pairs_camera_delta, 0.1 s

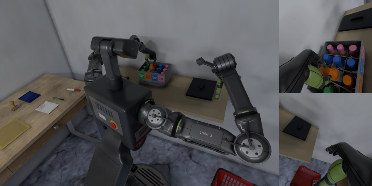R 386 -11 834, 11 79 61, 66 -51 55, 96, tips 15 -12 123, 21 106 124, 4 106 125, -13 107 122, -28 104 102. L 89 -223 1359, 10 80 59, -94 28 -22, 10, tips 15 -30 124, 16 -65 125, 6 -45 63, -10 -42 56, -22 -42 51. Base. Camera 797, -10 -79 -60

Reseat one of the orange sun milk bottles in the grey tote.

R: position x=+0 y=+0 z=+0 thumb thumb_x=+0 thumb_y=+0 thumb_z=+0 | L: position x=+2 y=+18 z=+14 rotation rx=+0.1 ry=+0.0 rz=-0.1 grip=-10 thumb thumb_x=+2 thumb_y=-16 thumb_z=-5 index index_x=+2 index_y=+15 index_z=-5 middle middle_x=+0 middle_y=+0 middle_z=+0 ring ring_x=+0 ring_y=+0 ring_z=+0 little little_x=+1 little_y=+1 little_z=+0 | base forward=+0 left=+0 turn_left=+0.0
